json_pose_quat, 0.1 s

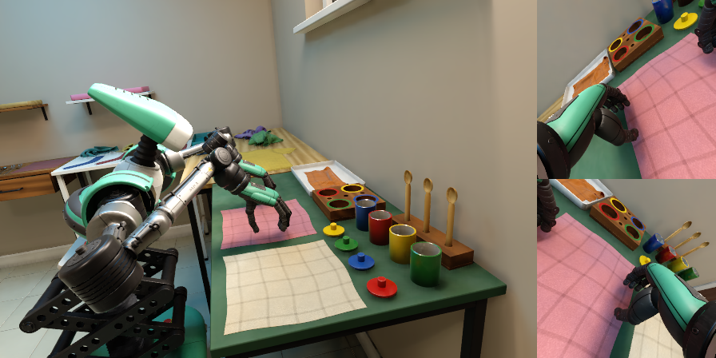R 488 -262 812, 1 1 -100, 100 -4 1, 50, tips 15 14 124, 21 79 125, 4 80 125, -12 80 122, -28 82 109. L 497 -66 813, 2 -1 -100, -100 5 -2, 49, tips 15 -15 124, 21 -78 126, 4 -79 126, -13 -79 121, -28 -81 110. Base. Camera 377 -1005 1189, 16 94 -31, 97 -20 -11
{"right": {"position": [0.488, -0.262, 0.812], "rotation": [0.001, 0.722, 0.692, 0.008], "gripper": 0.050, "thumb": [0.015, 0.014, 0.124], "index": [0.021, 0.079, 0.125], "middle": [0.004, 0.080, 0.125], "ring": [-0.012, 0.080, 0.122], "little": [-0.028, 0.082, 0.109]}, "left": {"position": [0.497, -0.066, 0.813], "rotation": [0.004, -0.691, 0.723, -0.008], "gripper": 0.049, "thumb": [0.015, -0.015, 0.124], "index": [0.021, -0.078, 0.126], "middle": [0.004, -0.079, 0.126], "ring": [-0.013, -0.079, 0.121], "little": [-0.028, -0.081, 0.110]}, "base": [0.000, 0.000, 0.000]}

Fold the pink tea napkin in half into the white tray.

{"right": {"position": [0.488, -0.262, 0.810], "rotation": [0.001, 0.722, 0.691, 0.007], "index": [0.022, 0.080, 0.125]}, "left": {"position": [0.497, -0.066, 0.811], "rotation": [0.003, -0.691, 0.723, -0.007], "middle": [0.004, -0.078, 0.126]}}
